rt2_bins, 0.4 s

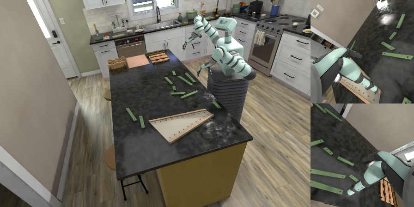R 405 15 339, 0 0 -100, 100 0 0, 81, tips 13 -10 103, 18 89 104, 3 90 105. L 358 473 296, -4 -7 -100, -99 12 3, 81, tips 13 10 103, 18 -89 104, 3 -90 105. Base. Camera 673 1664 976, 7 -79 -61, -99 1 -12

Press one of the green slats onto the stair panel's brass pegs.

0 128 128 128 128 128 128 0 128 128 128 128 128 128 128 128 128 167 132 68 105 127 55 0 128 128 128 128 128 128 128 128 128 128 128 128
